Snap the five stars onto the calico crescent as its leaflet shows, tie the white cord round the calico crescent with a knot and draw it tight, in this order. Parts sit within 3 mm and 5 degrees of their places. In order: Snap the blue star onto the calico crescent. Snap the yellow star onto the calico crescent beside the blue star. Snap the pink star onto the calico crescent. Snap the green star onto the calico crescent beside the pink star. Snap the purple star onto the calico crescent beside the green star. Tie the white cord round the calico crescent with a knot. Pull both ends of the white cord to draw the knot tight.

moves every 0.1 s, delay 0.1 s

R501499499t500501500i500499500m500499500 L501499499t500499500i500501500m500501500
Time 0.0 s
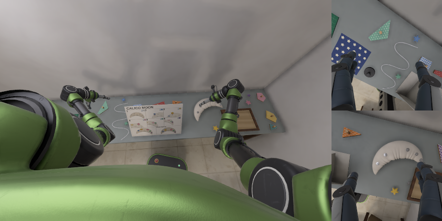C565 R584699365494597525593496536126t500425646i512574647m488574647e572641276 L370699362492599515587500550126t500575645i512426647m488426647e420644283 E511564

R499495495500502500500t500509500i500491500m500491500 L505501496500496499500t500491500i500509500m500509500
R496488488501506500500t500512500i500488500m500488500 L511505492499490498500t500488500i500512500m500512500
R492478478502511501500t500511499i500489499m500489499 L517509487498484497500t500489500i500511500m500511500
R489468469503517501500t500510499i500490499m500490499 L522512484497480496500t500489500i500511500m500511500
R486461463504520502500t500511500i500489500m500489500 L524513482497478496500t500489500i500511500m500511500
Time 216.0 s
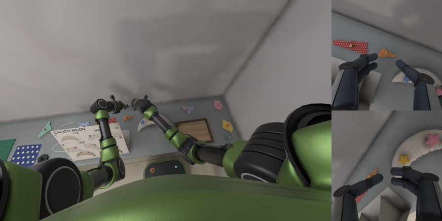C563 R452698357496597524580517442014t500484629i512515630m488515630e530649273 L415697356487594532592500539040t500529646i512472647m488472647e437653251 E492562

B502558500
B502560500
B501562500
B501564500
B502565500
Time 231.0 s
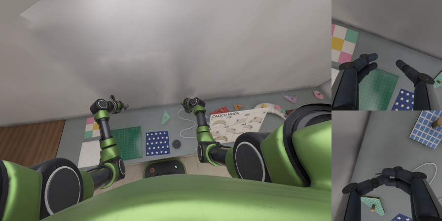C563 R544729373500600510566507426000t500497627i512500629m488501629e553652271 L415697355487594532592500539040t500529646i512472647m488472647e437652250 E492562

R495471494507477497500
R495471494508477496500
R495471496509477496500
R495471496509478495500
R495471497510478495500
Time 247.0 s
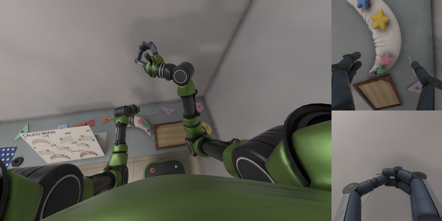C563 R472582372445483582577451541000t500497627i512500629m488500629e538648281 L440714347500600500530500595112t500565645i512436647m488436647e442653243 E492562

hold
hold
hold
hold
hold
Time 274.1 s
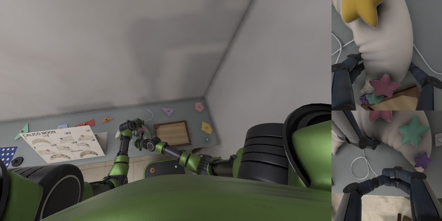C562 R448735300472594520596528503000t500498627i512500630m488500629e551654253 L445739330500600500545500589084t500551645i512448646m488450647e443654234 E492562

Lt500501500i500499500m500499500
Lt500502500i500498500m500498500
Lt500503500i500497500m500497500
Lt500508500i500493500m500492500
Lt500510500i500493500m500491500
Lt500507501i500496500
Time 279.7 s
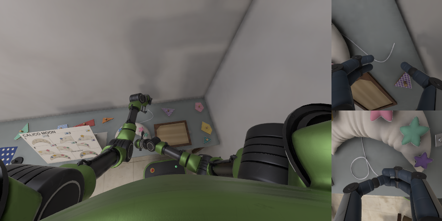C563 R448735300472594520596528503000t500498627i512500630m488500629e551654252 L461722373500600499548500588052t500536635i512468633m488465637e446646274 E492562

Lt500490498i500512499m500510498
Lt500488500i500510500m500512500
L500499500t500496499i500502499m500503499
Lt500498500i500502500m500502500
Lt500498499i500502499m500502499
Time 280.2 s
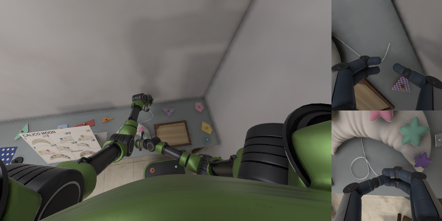C563 R448735300472594520596528503000t500498627i512500630m488500629e551654252 L463726376500600500548500588022t500520629i512481630m488480631e447644278 E492562

Lt500499500i500501500m500501500
Lt500498499i500501499m500502499
Lt500493497i500505498m500506498
Lt500500501i500500501m500501500
Lt500496498i500503499m500503499
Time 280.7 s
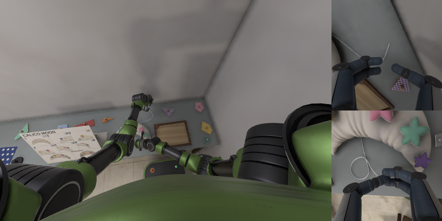C563 R448735300472594520596528503000t500498627i512500630m488500629e551654252 L463725376500600500548500588015t500516627i512484629m488483629e447644278 E492562

Lt500501501i500499501m500499501
Lt500497499i500502500m500503500
Lt500502502i500499501m500500501
R500500499 Li500499501
R499503497499497497500
R498507494498493494500
R497511492497490491500
R497513491497489490500
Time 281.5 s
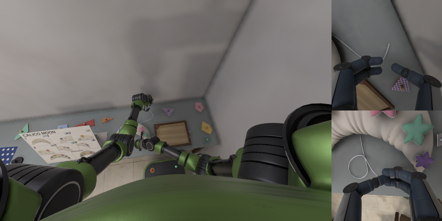C563 R448737299475595518597525507000t500498627i512500630m488500629e550654253 L463725376500600500548500588016t500518629i512484630m488484630e447644279 E492562

R497514491497488490500
R496513491497488490500
R497509493498491492500
hold
R500501498
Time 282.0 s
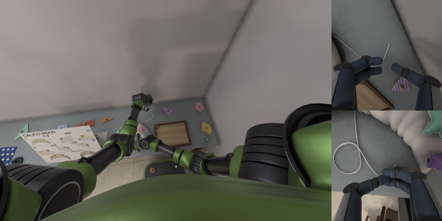C563 R447742296485598511597512521000t500498627i512500630m488500629e542653257 L463725376500600500548500588016t500518629i512484630m488484630e447644278 E492562

hold
hold
hold
Rt500482510i500499503m500498503
Rt500481510i500513507m500507506
Rt500480509i500513507m500508506
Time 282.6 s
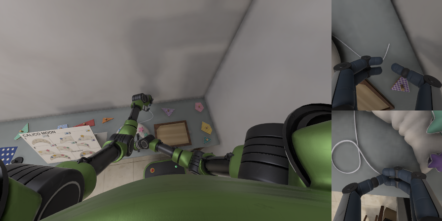C563 R447742296486598511597511522000t500492631i512500632m488500632e541653257 L463725376500600500548500588016t500518629i512484630m488484630e447644278 E492562

Rt500484507i500514507m500509506
Rt500488506i500514506m500506505
Rt500490505i500515505m500505504
Rt500491504i500515504m500505504
Rt500492504i500516503m500505504
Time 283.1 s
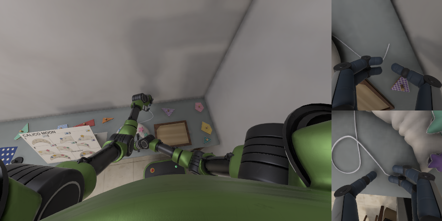C563 R447742296486598511597511522031t500468643i512522641m488510639e541653257 L463725376500600500548500588016t500518629i512484630m488484630e447644278 E492562

Ri500516503
Rt500497501i500516502m500505504
Ri500516502m500505504
Ri500516501m500505504
Ri500516501m500506504
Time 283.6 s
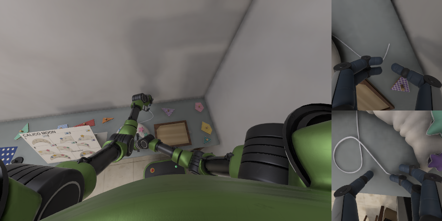C562 R446741296486598511597511522046t500461645i512535643m488513643e541653258 L463725376500600500548500588016t500518629i512484630m488484630e447644279 E492562

Ri500516500m500507503
R502499499i500516500m500510504
R503491499i500514500m500513504
R502480498i500509501m500511504
R502470498i500501502m500505502
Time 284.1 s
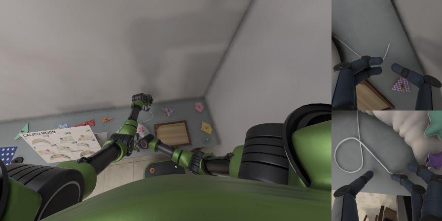C563 R447740296486598511597511522058t500461645i512554643m488520646e542653257 L463725376500600500548500588016t500518629i512484630m488484630e447644279 E492562

R502462499i500498503m500498500
R504460499500499501500i500497502
R511461501501496501500i500497501m500497499
R520462502503493502500
R530464504504489503500
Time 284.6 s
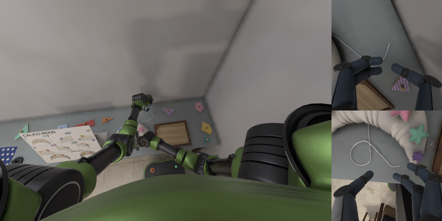C563 R449725296485598511596512524058t500461645i512552646m488520647e547654254 L463725376500600500548500588016t500518629i512484630m488484630e447644278 E492562

R538466504506486504500
R542468505506485504500
R543470505507484504500
R539473505506486503500
R531478504505488503500
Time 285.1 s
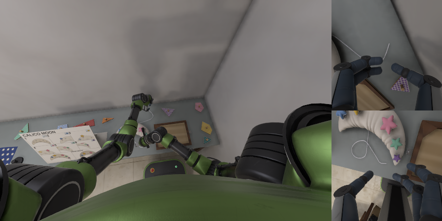C563 R464712298477596515589515543057t500461645i512551646m488520646e560653246 L463725376500600500548500588016t500518629i512484630m488484630e447644278 E492562

R521485502503492502500
R511492501
hold
hold
hold
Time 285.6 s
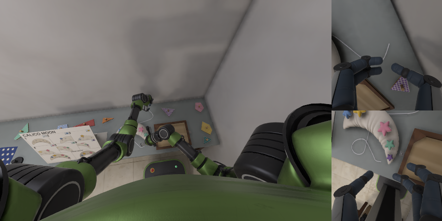C563 R471707299473595516584515552057t500461645i512551646m488520646e564652241 L463725376500600500548500588016t500518629i512484630m488484630e447644279 E492562

R500500499 L500500499
R500505499e499505501 L500504499e500505501
R500513499e499513501 L500512499e500512501
R500520499e499521501 L500519499e500520501
R500522499e500524500 L500522499e500523501
R500518499e500520500 L500518499e500519501
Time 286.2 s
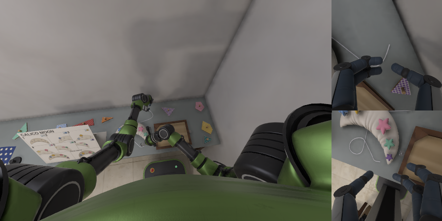C563 R471707299473595516584515552057t500461645i512551646m488520646e564651241 L463726376500600500548500588016t500518629i512484630m488484630e447643279 E492562

hold
hold
hold
hold
L501509499500501500500
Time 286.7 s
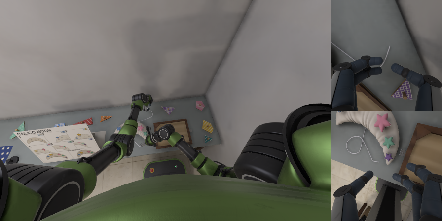C563 R471707299473595516584515552057t500461645i512551646m488520646e564652241 L463725376500600500548500588016t500518629i512484630m488484630e447644278 E492562

L501517499500502501500
L501523498
L500524498500502501500
L500522498
L500520499
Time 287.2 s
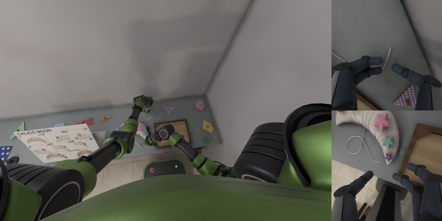C563 R471707299473595516584515552057t500461645i512551646m488520646e564652241 L463733376499600500550501587016t500518629i512484630m488484630e447642281 E492562

L500519499
L500517499
L500512499
Lt500502502
Lt500503503
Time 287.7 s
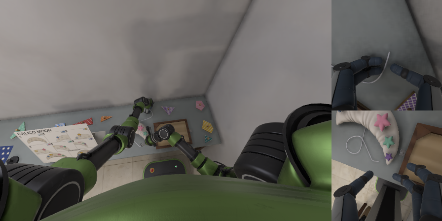C562 R470707300473595516584515552057t500461645i512551646m488520646e564653242 L463738378499600501550500586014t500515627i512484630m488484630e447639288 E492562

Lm500500501
Lt500504504m500500502
Li500500502
Lt500499503i500504501m500504501
Lt500498503
Lt500498502i500504501m500504501
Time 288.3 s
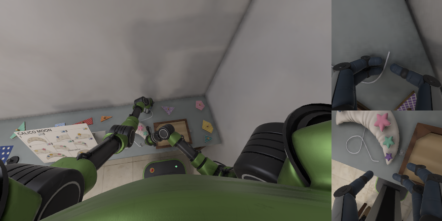C562 R470707300473595516584515552057t500461645i512551646m488520646e564653242 L463738378500600501550500586014t500515627i512484630m488484630e447638289 E492562

L498509495499500500500t500498502i500504501m500504501
Lt500498502i500504501m500504501
Lt500498502i500504501m500504501
Lt500498502i500504501m500504501
Lt500498502i500504501m500504501
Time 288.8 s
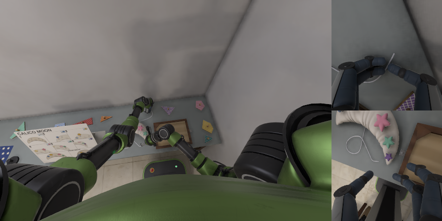C562 R470707300473595516584515552057t500461645i512551646m488520646e564653242 L463738378500600501550499587002t500510627i512490630m488491629e447638289 E492562

L499508494i500504501
Lt500498503m500503502
Li500503502m500503502
Lt500498502i500503501m500503501
Lt500498502i500504501m500504501
